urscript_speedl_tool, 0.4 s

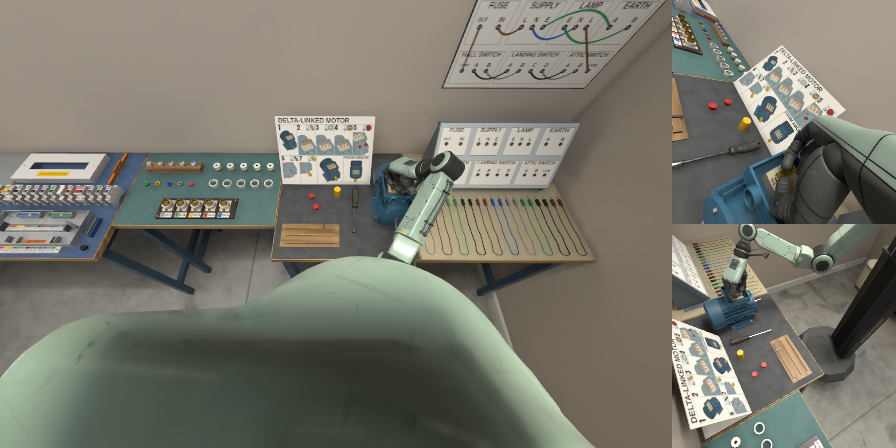R 220 723 559, -3 100 5, -54 -5 84, 4, tips 21 39 129, 26 71 131, 8 53 86, -14 49 78. Base. Camera 914, 0 88 48, 100 0 0

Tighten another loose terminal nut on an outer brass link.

speedl(in_tool([0.001, 0.000, 0.002, 0.00, 0.00, 0.00]), a=5)
rq_move(255)
set_thumb([-0.015, 0.019, -0.002])
set_index([0.011, -0.017, -0.002])
set_middle([0.000, 0.000, 0.000])
set_ring([0.000, 0.000, 0.000])
set_base([0.000, 0.000, 0.000])
